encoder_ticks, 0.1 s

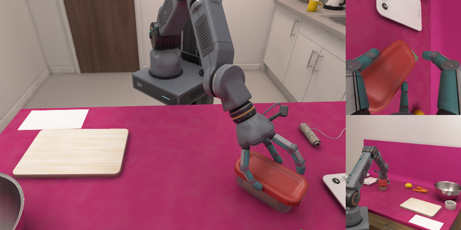R joints -58 46 87 71 26 -42, 357 661 93, 1 72 -69, 89 31 33, 105, tips 0 -66 146, 47 27 147, -51 33 146. Torso joints 542. Camera 820 740 541, -60 -55 -58, -67 74 0
1383,2569,3040,2850,2339,1566,105,0,-66,146,47,27,147,-51,33,146,542

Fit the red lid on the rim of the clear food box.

1383,2558,3038,2822,2343,1596,114,0,-71,146,52,30,147,-56,35,146,542
